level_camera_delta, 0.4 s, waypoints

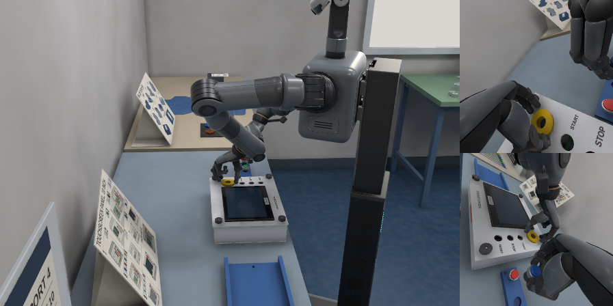R 87 793 1752, -4 100 0, -72 -3 -69, 19, tips 17 29 123, 25 67 124, 6 63 123, -14 42 56. L -3 832 1625, 2 100 0, 90 -2 -43, 51, tips 16 -13 124, 27 -80 125, 6 -79 125, -14 -42 57. Base. Camera 928, 0 41 91, 100 -1 0

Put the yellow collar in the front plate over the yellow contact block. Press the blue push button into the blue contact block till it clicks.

R519509436497445501485t502517495i499489497m500494498r500500500 L492440490500500500506t500503500i500497500m500496500r500503508 B500500500
